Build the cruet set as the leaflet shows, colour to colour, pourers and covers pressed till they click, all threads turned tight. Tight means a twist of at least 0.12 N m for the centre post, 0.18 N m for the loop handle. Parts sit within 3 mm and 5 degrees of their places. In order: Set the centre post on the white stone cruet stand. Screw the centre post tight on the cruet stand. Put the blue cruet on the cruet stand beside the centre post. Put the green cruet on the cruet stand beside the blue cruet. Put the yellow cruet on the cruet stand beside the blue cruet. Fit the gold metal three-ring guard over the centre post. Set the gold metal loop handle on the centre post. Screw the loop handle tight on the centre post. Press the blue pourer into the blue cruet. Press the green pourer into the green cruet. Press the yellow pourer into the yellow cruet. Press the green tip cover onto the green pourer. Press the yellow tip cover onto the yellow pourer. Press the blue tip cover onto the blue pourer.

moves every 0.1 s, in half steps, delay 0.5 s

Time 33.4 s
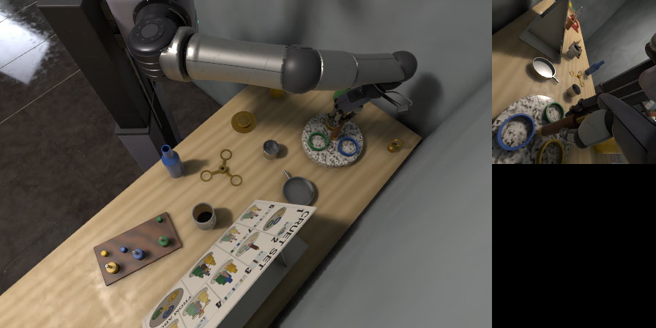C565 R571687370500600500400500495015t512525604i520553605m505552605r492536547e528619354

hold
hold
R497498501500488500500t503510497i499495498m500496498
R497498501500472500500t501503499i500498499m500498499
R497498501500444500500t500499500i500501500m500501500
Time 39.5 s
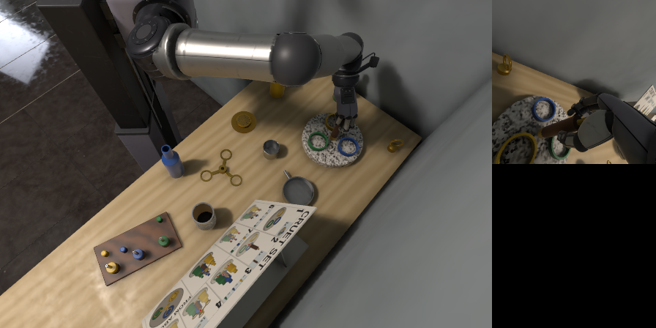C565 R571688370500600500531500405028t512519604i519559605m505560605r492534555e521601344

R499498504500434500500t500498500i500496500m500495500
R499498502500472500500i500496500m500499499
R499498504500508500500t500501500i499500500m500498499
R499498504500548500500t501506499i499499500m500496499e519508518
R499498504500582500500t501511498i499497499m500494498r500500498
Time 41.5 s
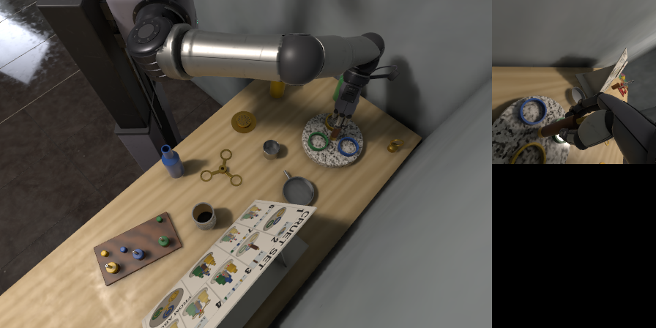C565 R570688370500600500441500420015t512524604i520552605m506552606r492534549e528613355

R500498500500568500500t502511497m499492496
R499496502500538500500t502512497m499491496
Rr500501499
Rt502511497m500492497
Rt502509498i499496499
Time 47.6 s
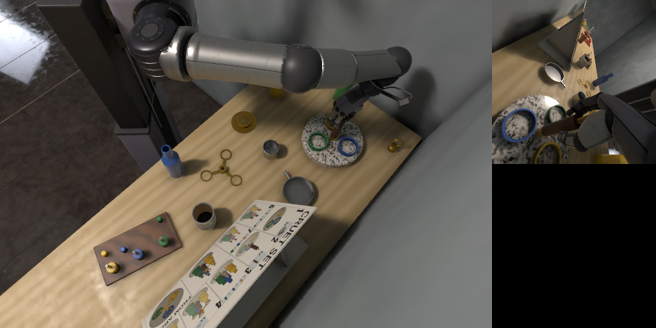C565 R571688370500600500419501441028t512519604i521559606m505559605r492534551e528615355

R496498505500350500500
R496498505500348500500
R496498505500350500500t500504500i499494499m500496500e439476408
R494498504500360500500t500505500i499493499m500495500
R495498502498376499500i500493500m500495500
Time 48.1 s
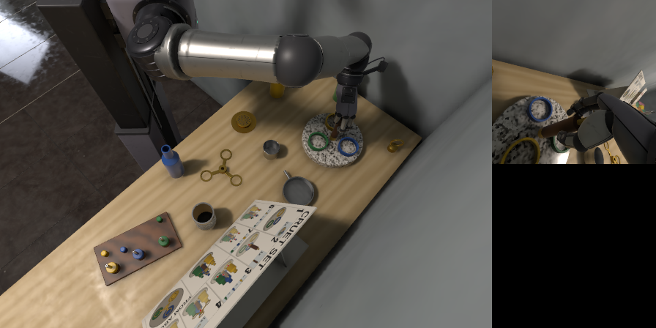C565 R571688370500600500510500401028t513519604i521560606m505560605r492534555e523603346

R497498503499404497500t500504500i500495500m500495500
R499498504501434498500t500499500i500499500m500495500
R499498504500472500500i500500499m500495500
R497498501500508500500t500503499i499497499m500499499e501506498
R499498502500548500500t500509498i499494499m500497498r500500498
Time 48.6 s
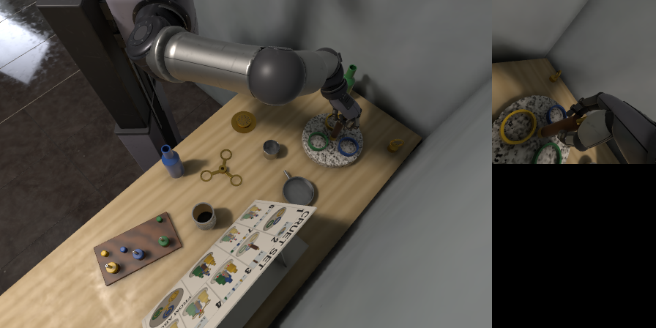C565 R571688370499600500590501456020t513522604i520554605m505556605r492534555e512598330

R499498504500582500500t501513497i499492498m500495497
R499498502500612500500t501511497i499493498r500500497
R499498502500632500500
R497498501498644499500t503512497i499493498r500500498
R497498503498650499500r500500498
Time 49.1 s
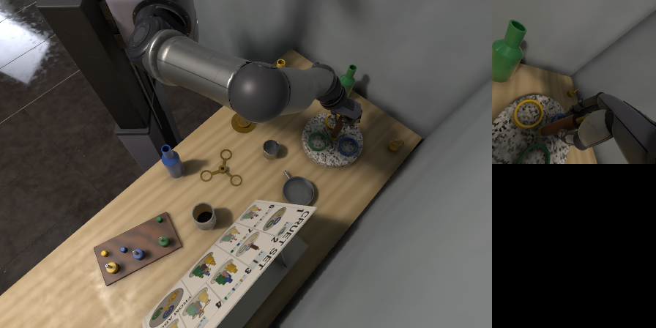C565 R571688370500600500599500485018t513523604i520553605m505552606r492534555e509598327

R497498503498652499500i499494498r500500498e548544576
R499498504500652500500r500500498
R499498504500652500500
R499498504499652502500r500500498
R499498504499652502500
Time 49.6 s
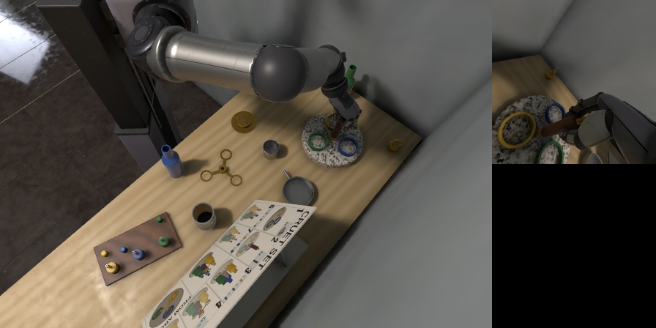C565 R571688370500600501558501419015t512523604i520551605m505551605r492534552e520601342

R499498504500652500500
R499498502500652500500t504512497r500501499
R499498502500650500500
R499498502500640500500
R500498500500626500500
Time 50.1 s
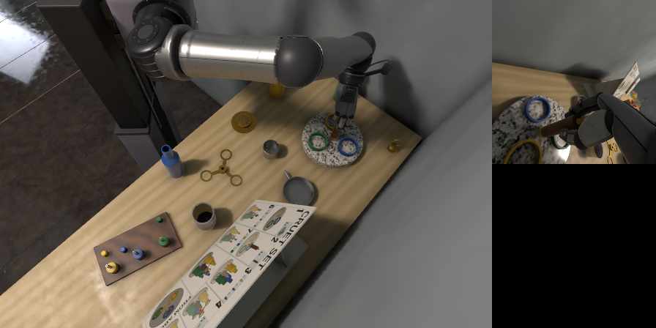C565 R571688370500600500459500409015t512524604i520551605m505552605r492534549e527611353

R500498500500598500500i498492498r500501499
R499498502502568501500
R499498504502540501500t503509497i498494498
Rt504510497i498493498r500501500
R499498504500508500500t505511497m500493498
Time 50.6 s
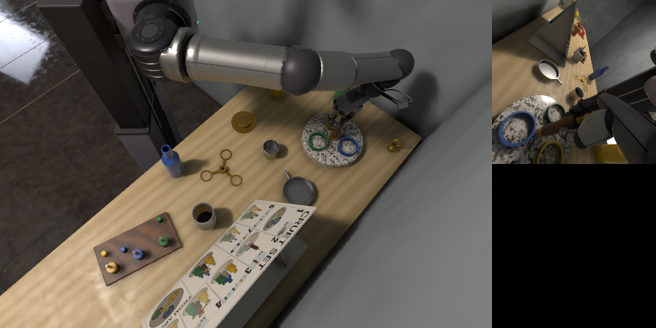C565 R571688370501600500401500486015t513524604i521552605m505552605r492535548e528620353

hold
Rm500494498
R499498502
R499498502500498500500t504509498i499494498m500496498
R499498502500488500500t501503499i500498499m500498499
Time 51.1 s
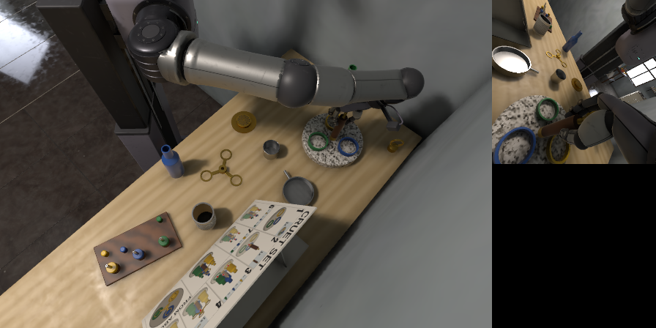C565 R570688370500600500403500525015t512524604i520551605m505553605r492536547e527622349

R499500502500474500500t500499500i500501500m500501500
R499500502498446499500t500498500i500502500m500502500
R499500502498416499500t500497500i499503500m500503500
R499498504498388499500t500496500i500504500m500504500
R499498504500368500500t500496500i500506500m500505500r500499504
R497496503500356500500t501498500r500498505
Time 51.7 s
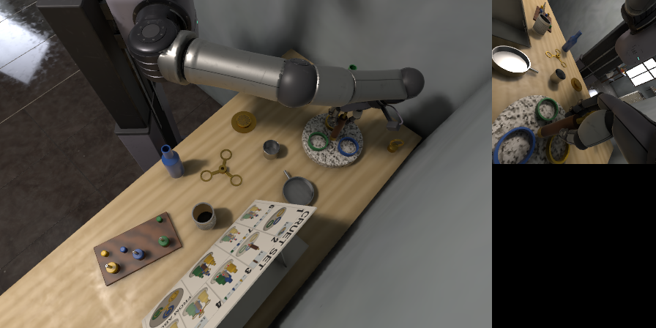C565 R571688370500600500402500521017t512523604i520552606m506553605r492536547e527622350

R497496501500350500500r500498506
R497496501500350500500r500499504
R497498501498350499500r500500503
R497498503498350499500r500500502
R497498503498348499500
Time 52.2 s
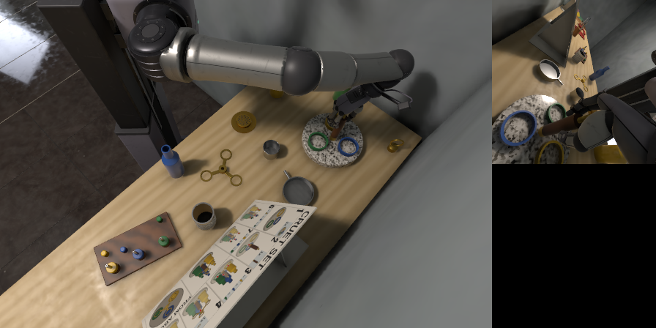C565 R571688370500600500414500449028t512519604i520559606m506559605r492535550e528617355

R497498503499348502500
R497498503499348502500
R496498505500350500500
R496498505500352500500t500503501i500494500m500495500
R494496504500360500500t500504501i500493500m500494500
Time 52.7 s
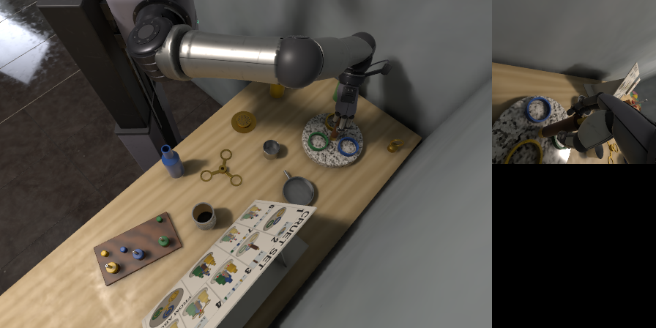C565 R571688370501600500500500400029t513519604i520560606m506560605r492534555e524606348

R494496504498374499500t500504500i500493499
R495498502499402497500t500506500i500493500m500494500e452500439
R497498503501434498500t500506500i500494500m500494500
R499498504500474500500t500501500i499498500m500499500
R499500504500508500500t500505498i499497498m500498498
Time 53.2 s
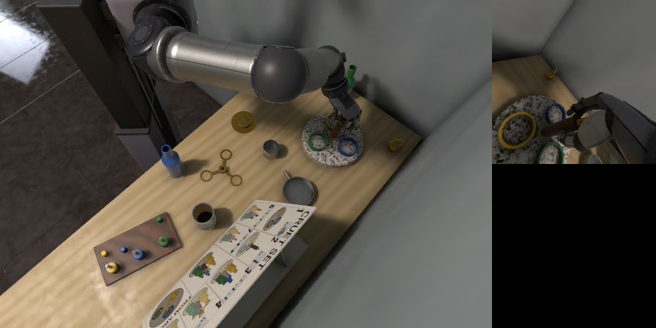C565 R571688370500600500586501448023t513521605i520556606m506556606r492534555e514599333

R499500504500548500500t500510496i498494497m499496497r500500498
R499500502500582500500t500513496i499492497m499493497
R499498502500612500500r500500497
R499498502500630500500t503512497e557516575
R497498501498634499500t505510497i498495498m500495498r500500498
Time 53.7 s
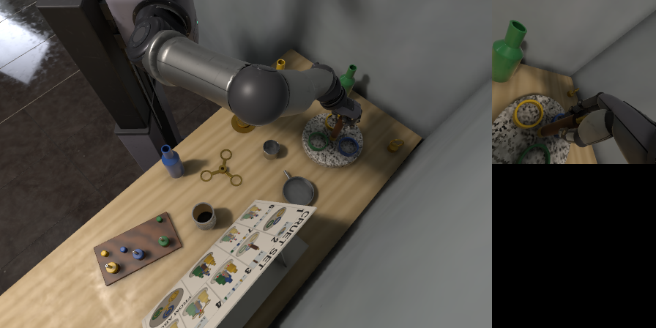C565 R571688370500600500599500488017t513523605i520553606m506553606r492534555e509599326

R497498503498624499500t507511497r500500498
R497498503498596499500t508513496i498495498m500495498r500500498
R498496506500568500500i499494498m500497499r500500498
R500496504500540500500t510512497i499493498r500500498
R502496505i498492497r500500498
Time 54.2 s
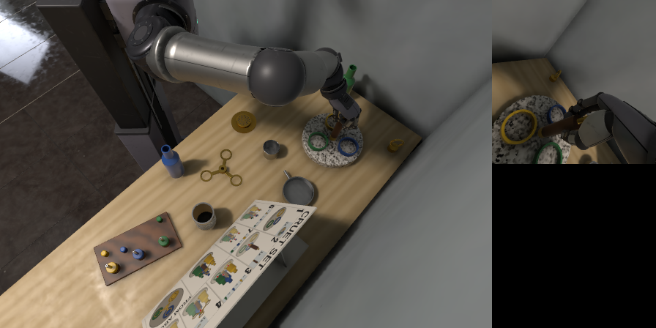C565 R571688370500600501567501426014t508524604i521551605m505552605r492534552e518600337

hold
hold
Rt509511497i498491497r500501499
hold
R503498503500496500500t507508498i499493498
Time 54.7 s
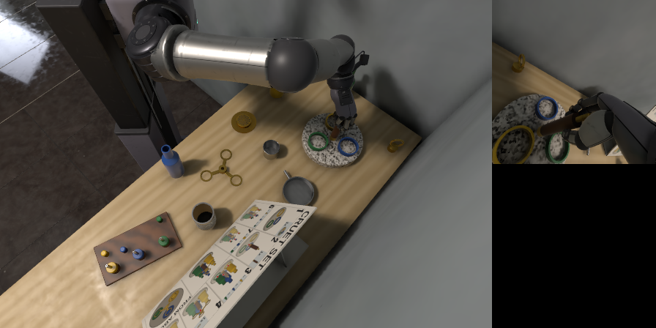C565 R570688370500600500526500403013t509526604i521553605m505550605r492534549e522603345

R503498503500488500500t502503500i500498500m500499500
R503498503500472500500t500499500i500501500m500501500r500499501
R501498503501444498500t500498500i500502500m500502500
R501498503501414498500t500497500i500503500m500504500
R501498503500386500500t500496500i500504500m500504500
R499498502500368500500t503500500i500495500m501501500r500500507e446484417
R497498503500368500500i500494500
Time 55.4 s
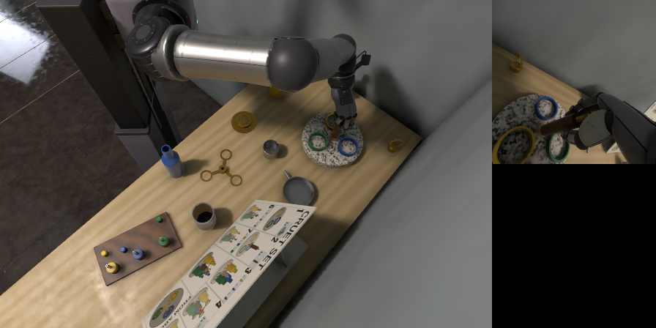C565 R570688370500600500528500404015t510525604i520554606m505551605r492535547e522603345

R495498502500378500500t503501500m501500500
R495498502501404498500i500494499m500501500
R497498503501432498500t500503500i499497499m499499500
R497498503500468500500t501508499i499495498m499496499r500500498
R497498503500502500500t501513497i498493497m500494498
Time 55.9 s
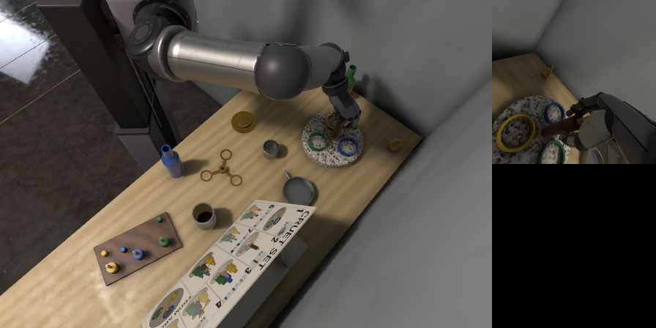C565 R571688370500600500581500441021t511521604i520555606m505555605r492534552e514599333

R497498503500538500500m500495498r500500497e514506514
R497498501500568500500t500507498i499493498m500497499
R499498502500592500500r500500498
R499498502498610499500t502507499m500496499r500500498
R497498501498618499500t504507499r500500498
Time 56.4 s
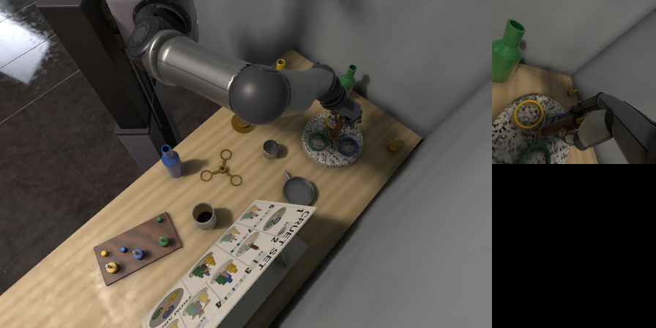C565 R571688370500600500599500490017t513524604i520552606m505553605r492534554e509599326

R497498501498622499500
R497498503500614500500t506509498r500500498
R497498503500602500500
R497498503500580500500
R497498503500556500500r500501498
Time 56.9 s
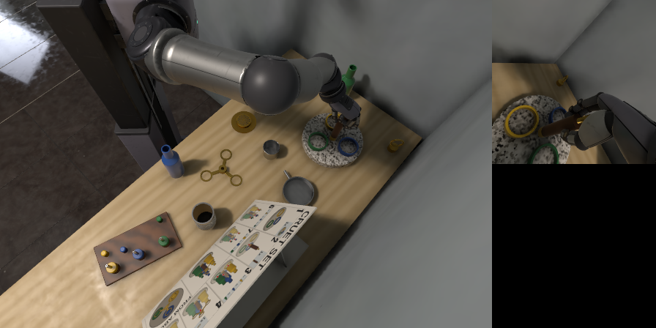C565 R571688370500600501581500441016t510524604i521551605m505553605r492534551e516600335

R495498502499532502500
R495498502
Rt502510497m499495498r499501499
Rt501511497i498495499m499494498
Rm499493497
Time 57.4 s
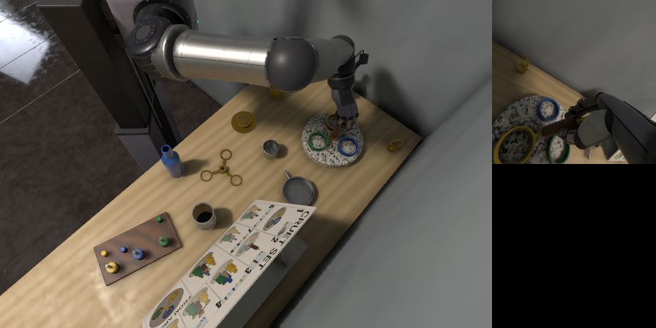C565 R571688370500600501523500403015t513524604i521550605m505553605r492534549e523604346

Ri498494498
R493498502500498500500t501508498i499495499m500495498
R493498502500490500500t500503499i500499499m500498499
R493498502500478500500t500499500i500501500m500501500e494496487
R495498502500454500500t500498500i500502500m500502500
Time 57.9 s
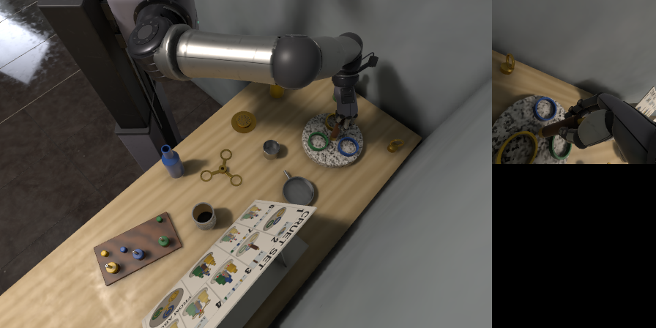C565 R571688370500600500513500401014t514525604i520550605m505553605r491536547e524604347

R496498500500430500500t500497500i500503500m500503500
R497498501500404500500t500496500i500504500m500505500
R497498501500388500500t499495500i500508499r500499504
R497498503501380498500t499498500i499506500r501498505e450482423
R497498503501378498500t499505500i499494500m501496500r501498508
R496498505501384498500i499495500
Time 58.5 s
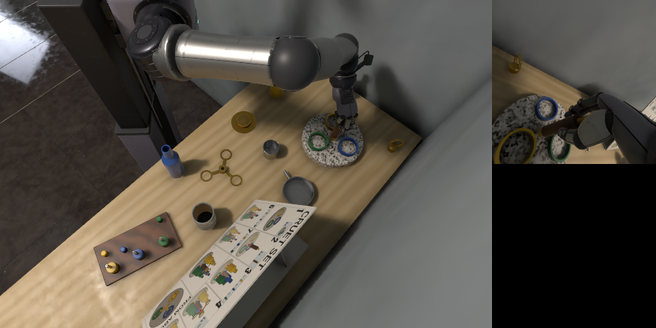C565 R571688370500600500532500405019t514523604i521553606m505556605r491536547e522603344

R496498505498396499500t499505500i500494500
R497498503498420499500t499499500i500494500m500495500
R497498501500446500500t499499500i500499500m500495500e473504469
R497498501500478500500t500501500i499498499m499500500
R497500503500506500500t500506499i499496498m500499499
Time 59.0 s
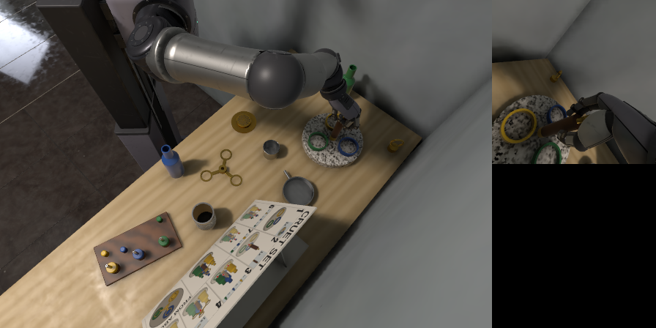C565 R571688370500600500590500456020t513523604i520554606m505556605r492533554e513599331

R497498503500540500500t501511497i499493498m500497498r500500498
R499498504500568500500t501511497m500495498
R499498502500592500500i499492498r500500497
R499498502500610500500t502508498i498494498
R499498502500620500500t504507498m500496498r500500498e552514571
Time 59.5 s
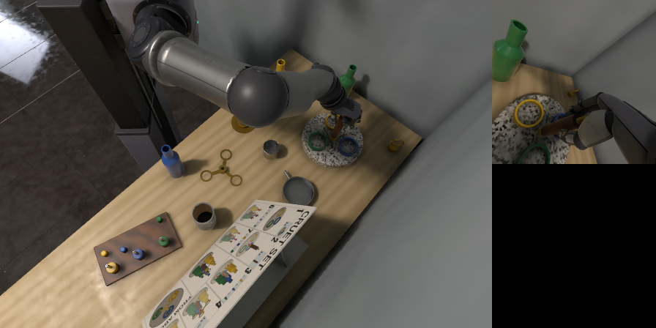C565 R571688370500600500599500489018t513523605i520553606m505554605r492534555e508599325

R497498501498622499500t507508498r500500498
R497498503498614499500t507510498i499494498r500500498
R496498505498602499500t507509498i499495499m500498500r500500498
R498498506500580500500t508511497i499494498r500500498
R499498504500556500500t506509498i499495499r500501498
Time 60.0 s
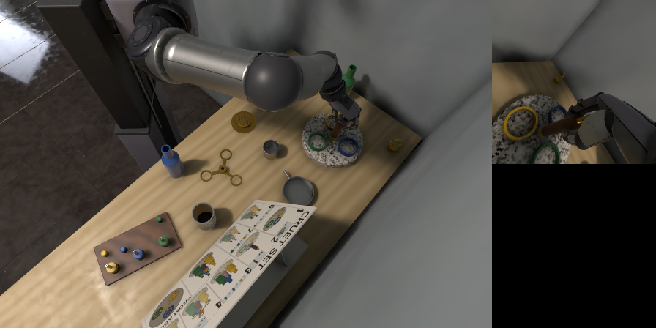C565 R571688370500600501576501434015t509524604i520552605m505552605r492534552e516600335

R497498503500532500500t504508498
Rt503509498i499494498m499496498
Rt503510498m499495498r499501499
Rt502511497i498493497m499494497
Rt501511497
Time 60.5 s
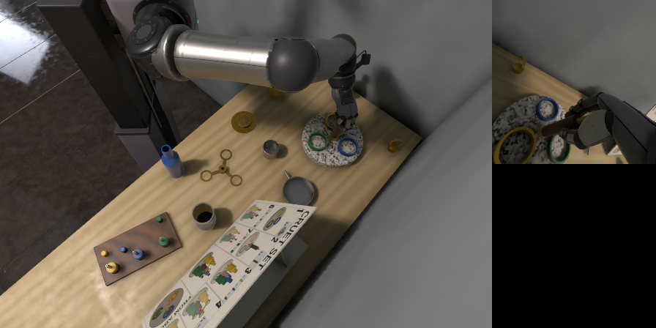C565 R571688370500600500520500402016t513525604i520552605m506554605r492534549e523604346

Rr500501499
R496498500t501508498i499495499m500496499
R496498500500490500500t500503500i500498500m500499500
R496498500500478500500t500499500i500501500m500501500r500499501
R496500500500454500500t500498500i500502500m500502500
R497500501500430500500t500497500i500503500m500503500
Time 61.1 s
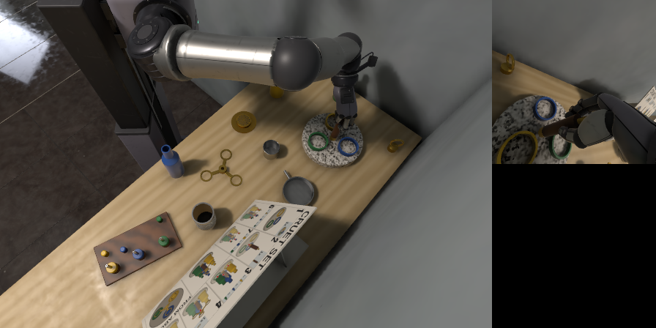C565 R571688370500600500513500401015t514525604i520552605m505554605r491536547e524605347

R497498501500406500500t500496500i500504500m500504500e470482448
R497498501498390499500
R497496503498380499500t499498500i500504500r500499503
R497498503500378500500t498506500i500494500m500496500r500499508
R497498503500386500500t498506500i500494500
R497498503500398500500t499506500i499493500m500495500e449500436
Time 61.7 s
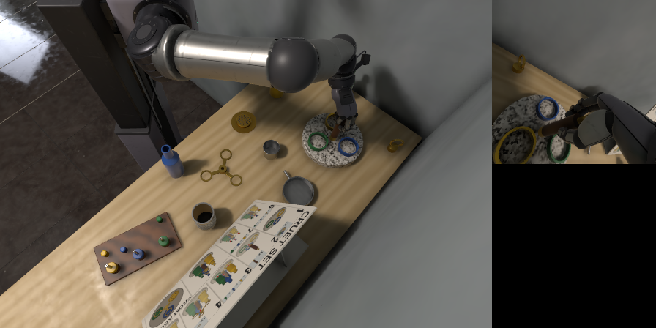C565 R571688370500600500538500408021t514522605i520555606m505556605r491535548e521602342

R497498501501420498500t499500500i499495500m500495500
R499498502501444498500i499498499m500495500
R499498502501476498500t500506498i499495498m500499499
R497498503500506500500t501512497i499493498m500499499r500500498
R497498503500540500500t501514496i499492498m500498498
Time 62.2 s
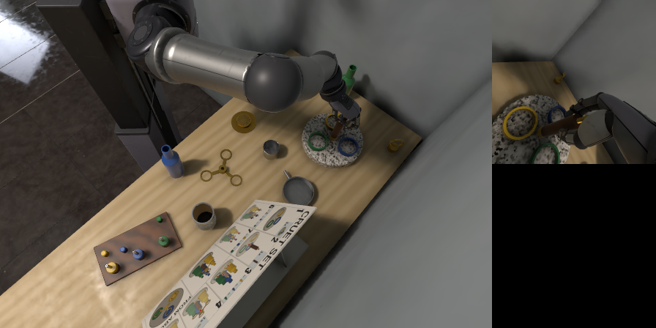C565 R571688370500600500593500462018t513523605i521553606m505555605r491534555e511599328

R499498504500568500500r500500497
R499498502500594500500m500496498
R499498502500610500500r500500498
R499498502498620499500t505509498i499493498m500497499r500500498
R499498502498622499500t508511498m500496499r500500498e551522573
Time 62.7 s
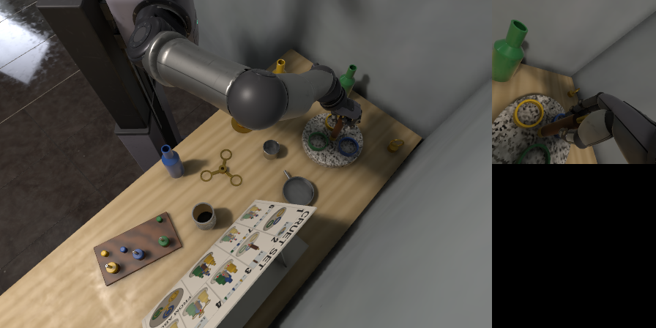C565 R570688370500600500599500487016t513525605i520553606m505553605r491534555e509600325

R499498504498614499500t509512497i498492497r500500498
R499498504499602502500t509514496r500501498
R499498504500580500500i498492497r500501498
R500498504500558500500t511514496r500501498
Rr500501498
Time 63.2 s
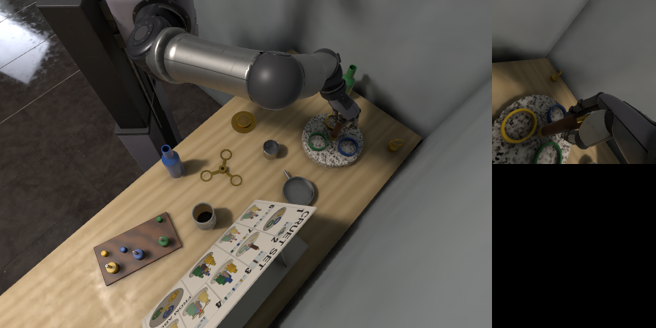C565 R570688370500600501570500428014t508525604i521552606m505552604r491534551e518601338

R497498501500516500500
hold
R499498502
Rt510513496i497490497m500496498
hold
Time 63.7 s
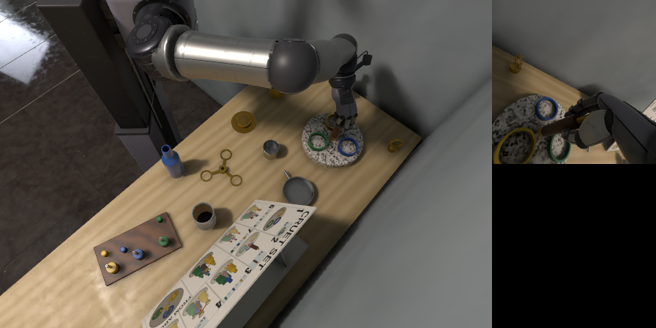C565 R571688370500600500518500402014t509526604i521552606m505553605r491535548e523605346

Rt508510498i498492498m500497499
Rt503503499i500497499m500499500
Rt500499500i500501500m500501500
Rt500498500i500502500m500503500
Rt500497500i500503500m500504500
Rt501496500i500504500m500505500
Rt502492500i500509499m500508500r500499503
Rt503494500i499507499m500506500r500499504
Rr500499504
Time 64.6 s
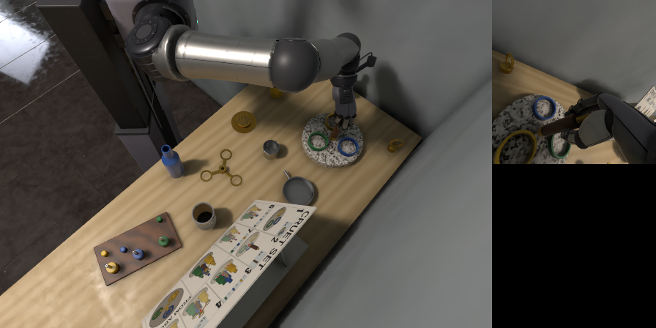C565 R570688370500600500513500401017t509524604i521554606m505553605r491536547e524605346

Ri499501500r500499505
R499498502500498500500t501500500
R499498502500490500500r500499503
R499498502500476500500
R497498501500448500500
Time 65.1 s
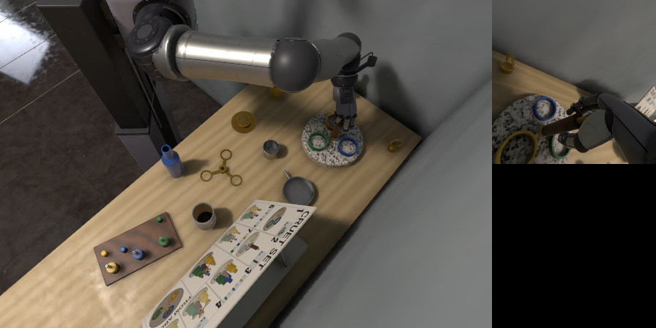C565 R571688370500600500513500401033t511517604i521562605m505562605r491535550e524605346

R497498501500422500500
R497498501498406499500
R497498503498400499500
R497498503500416500500
R497498503501438498500
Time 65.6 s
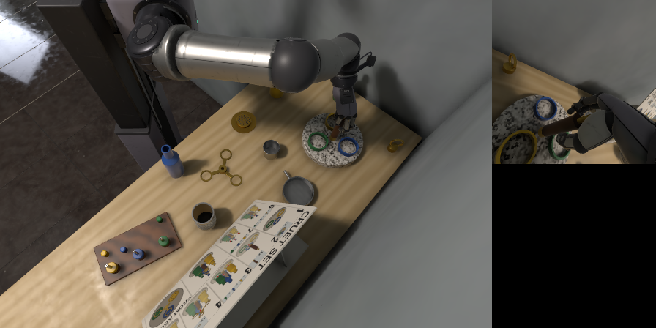C565 R571688370500600500520500402033t512516604i520562605m505562605r491533555e523604345

R497498501509464493500e473504458
R496498500516482487500t500501500
R494500498527494480500i500499500
R495500496533498474500
R495502496538500472500t500505500i500497500m500498500
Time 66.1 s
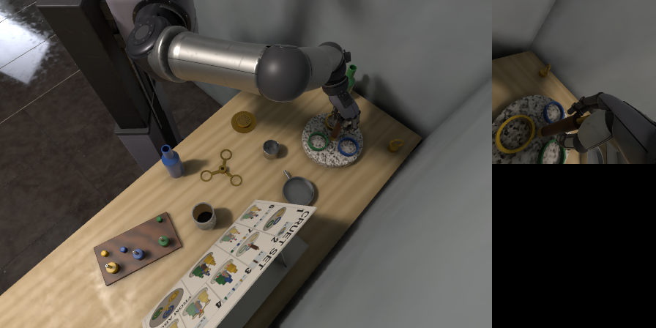C565 R571688370500600500572500431033t512516604i520562605m505562605r491533555e517600336

R493502495539500470500t500501500i499500500m501500500
R493502497541500471500i499500500m500499500
R494502498542500469500t500498500i500501500
R494502498542500469500
R494502498540500468500t500501500
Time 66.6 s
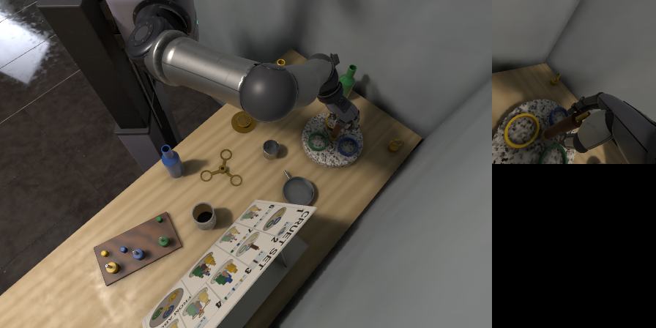C565 R571688370511598514580500439032t513517604i520561605m505562605r491533555e510604325

R495502496539500470500t501500500i500499500
R495502496539500470500t500501500i500499500
R495504496539500470500m500499500
R495504496539500470500
R494504498536500473500
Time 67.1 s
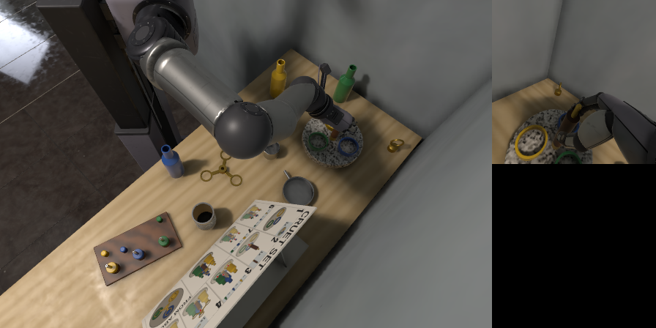C565 R570688370531586541580500439031t512518604i520561605m505561605r491533555e500613314

R494504498530500477500
hold
hold
R499498502503500497500t500499500
Rt500504500i500496500m500497500
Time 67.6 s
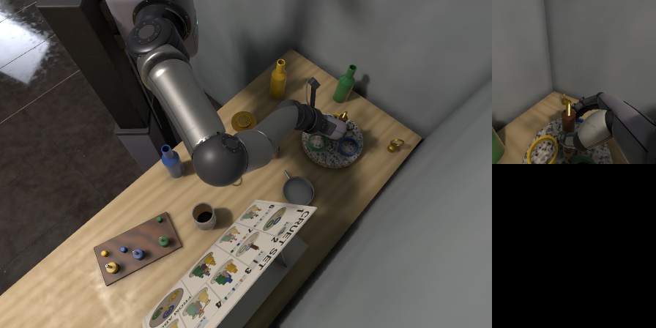C565 R570688370547564561579500439029t513519604i520560605m505560605r491533555e491623308

Ri500495500m500496500
Ri500495500m500496500
Rt500504500i500495500m500496500
Rt500504500i500495500m500496500
Ri500501500m500496500
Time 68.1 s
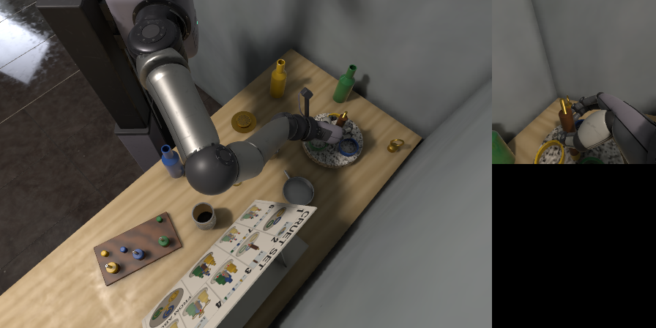C565 R570689369551553567579500439029t513519604i520560605m505560605r491533555e489626307

Rt500505499i499496499m500498499
Rt502519493i498489496m500492496r500501498
Rt504530486i498482494m500486493r500500497
Rt504532484i498481493m499484493
Rt504532484m499483493r500500498
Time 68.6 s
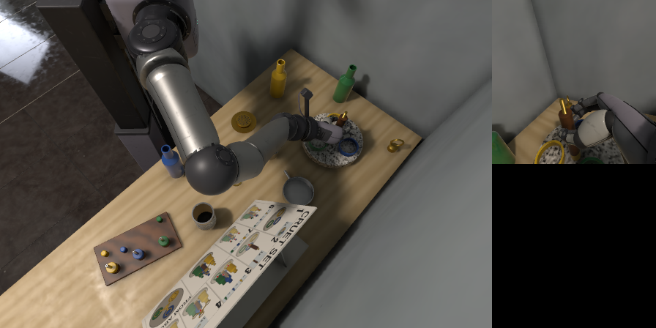C565 R570689369552553567579500439019t513524605i520555606m505555605r491533555e489626307

Ri496481492r500500498
Rr500500498
Rr500500498
hold
R499498502501506498500m499484492r500501498
R499498504501514498500
R498498506500526500500
R496498505500534500500r500501499
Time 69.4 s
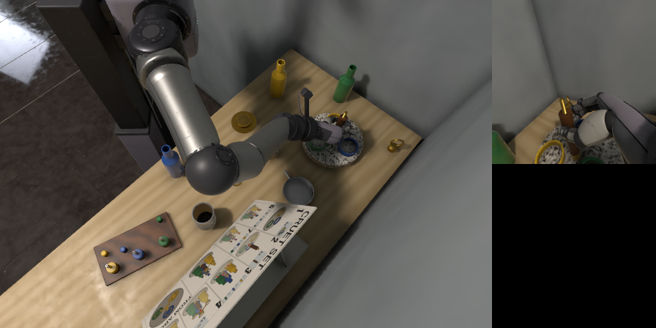C565 R570689369551553567579500439015t513526604i521553605m505554605r491534550e489626307

R495498507500542500500
R495500507500548500500
R495500507500552500500
R495500507500554500500
R495500507498550499500e556524545
R496500505498542499500t508531484m500482491r500501499
